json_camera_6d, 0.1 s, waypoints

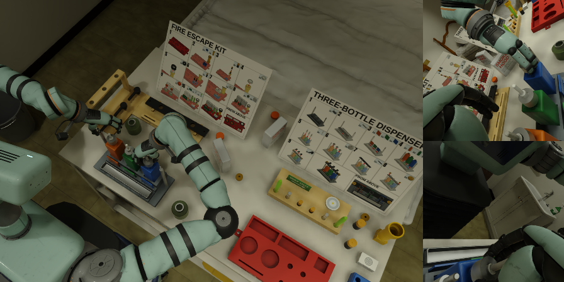R -205 64 1122, -1 45 89, -99 11 -6, 24, tips 13 20 104, 20 56 105, 5 57 105. L -330 -30 1110, 1 45 89, -98 19 -9, 53, tips 12 -7 104, 20 -72 105, 5 -72 105. Base. Camera 1192, 0 -45 -89
{"right": {"position": [-0.205, 0.064, 1.122], "rotation": [0.128, 0.887, -0.445, -0.992, 0.111, -0.065], "gripper": 0.024, "thumb": [0.013, 0.020, 0.104], "index": [0.020, 0.056, 0.105], "middle": [0.005, 0.057, 0.105]}, "left": {"position": [-0.330, -0.030, 1.110], "rotation": [0.215, 0.873, -0.438, -0.977, 0.195, -0.092], "gripper": 0.053, "thumb": [0.012, -0.007, 0.104], "index": [0.020, -0.072, 0.105], "middle": [0.005, -0.072, 0.105]}, "base": [0.000, 0.000, 0.000]}

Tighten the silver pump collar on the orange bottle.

{"right": {"position": [-0.204, 0.065, 1.123], "rotation": [0.128, 0.886, -0.445, -0.992, 0.111, -0.065], "gripper": 0.009, "thumb": [0.016, 0.041, 0.098], "index": [0.018, 0.045, 0.103], "middle": [0.005, 0.047, 0.102]}, "left": {"position": [-0.331, -0.028, 1.117], "rotation": [0.215, 0.873, -0.437, -0.977, 0.194, -0.093], "gripper": 0.049, "thumb": [0.012, -0.011, 0.104], "index": [0.020, -0.069, 0.105], "middle": [0.005, -0.069, 0.105]}, "base": [0.001, 0.000, -0.001]}
